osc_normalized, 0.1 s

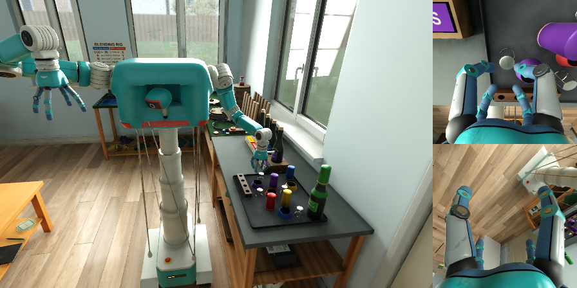R 367 -317 548, 0 0 -100, 0 100 0, 126, tips 0 -73 123, 72 0 123, 0 72 123, -72 0 123. L 74 502 76, -1 -1 -100, 70 71 -2, 46, tips 0 30 123, 29 0 123, 0 -29 123, -30 0 123. Base. Camera 1176 82 793, -89 14 -44, 14 99 2

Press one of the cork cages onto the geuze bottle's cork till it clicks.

[0.000, 0.000, 0.000, 0.000, 0.000, 0.000, -1.00, 0.000, 0.000, 0.000, 0.000, 0.000, 0.000, 0.000, 0.000, 0.000, 0.000, 0.000, 0.000, 0.007, 0.027, 0.000, 0.000, 0.000, 0.000, 0.27, 0.000, 0.000, 0.000, 0.000, 0.000, 0.000, 0.000, 0.000, 0.000, 0.000, 0.000, 0.000, 0.000, 0.000, 0.000]
